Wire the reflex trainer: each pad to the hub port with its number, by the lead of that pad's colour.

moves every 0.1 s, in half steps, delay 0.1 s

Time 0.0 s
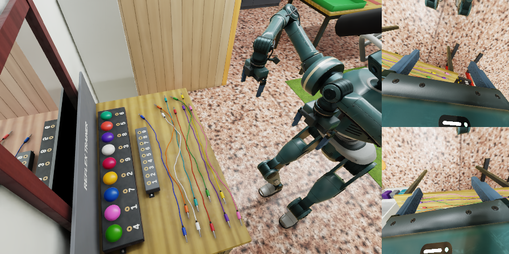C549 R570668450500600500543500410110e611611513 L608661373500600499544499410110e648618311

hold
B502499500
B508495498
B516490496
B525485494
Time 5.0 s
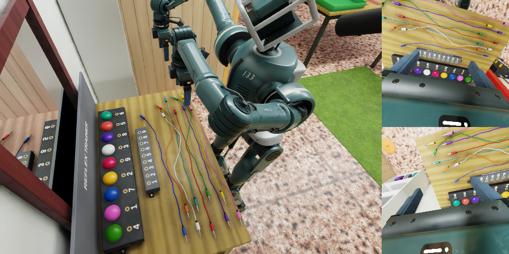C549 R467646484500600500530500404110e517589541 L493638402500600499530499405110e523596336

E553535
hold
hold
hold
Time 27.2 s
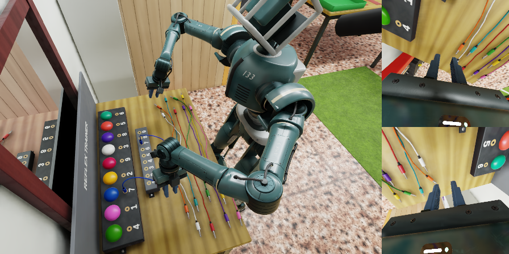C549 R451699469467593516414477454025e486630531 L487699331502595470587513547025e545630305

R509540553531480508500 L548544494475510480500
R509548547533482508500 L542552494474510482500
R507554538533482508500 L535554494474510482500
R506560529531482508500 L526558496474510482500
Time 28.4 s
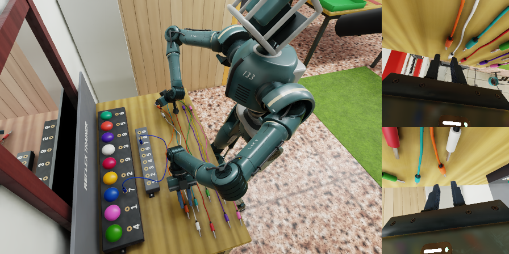C549 R454723482446571546435500424025e479641519 L499723329521571433596500529025e528643318

hold
R501520498 L499520504
R503540499 L500538506500502500500
R502552501 L500550506
R500548500500498500500 L499546502
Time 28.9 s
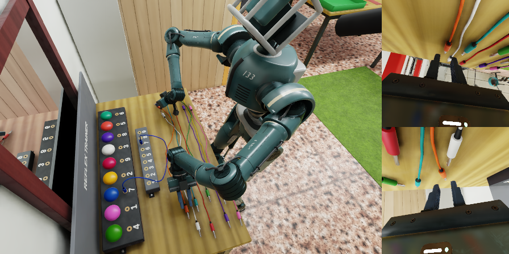C549 R454728482446571546435500424025e478645516 L499728330520571432596500529025e527647320

R501532498 L499530502
hold
R500500500 L500500500500500500500
R500498500500500500475 L500500500500500500475
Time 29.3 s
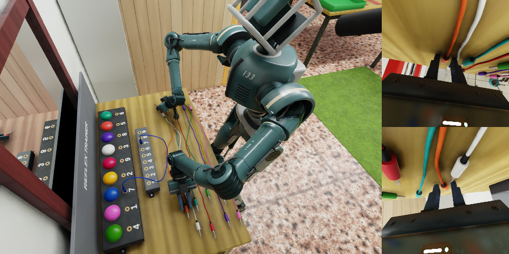C549 R454734482446571546436500423025e478647515 L499733330520571432596500529025e527649322

hold
R500500500 L500500500
hold
hold
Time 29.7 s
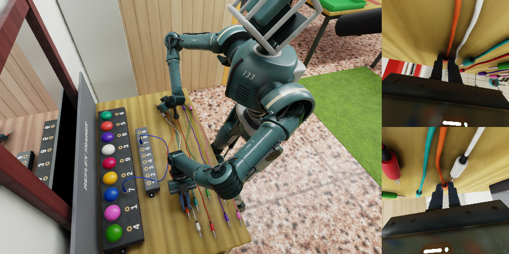C549 R454734482446571546436500423012e478647515 L499733330520571432596500529012e527649322

hold
R500492500 L500490500
R500482500 L498480499
R498466499494504498500 L495462503504498501500
R497452497489508496500 L494446506509496505500
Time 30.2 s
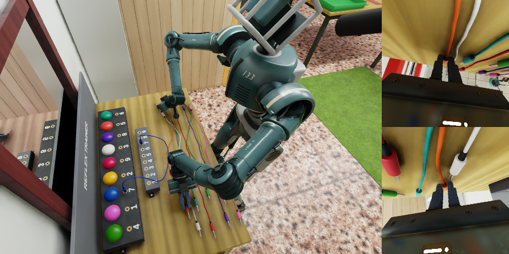C549 R454731482446571545436500424012e478645517 L499730330520571433596500529012e527647320

R490438493481512494500 L488430513515494511500
R486430490473516494500 L482426517522492515500
R481430486469518492500 L473426525526490518500
R476432482469518492500 L467430532526488518500
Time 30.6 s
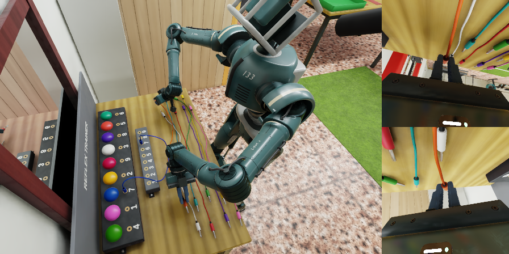C549 R452718481453580538428491431012e482637526 L496716333516581443594505534012e532638314

R469436478469518491500 L459438538526488518500
R465440472469520491500 L456444541526490518500
R461444469467520492500 L453448544526490518500e498474499
R458448466467518492500e505476504 L450452547526490518500
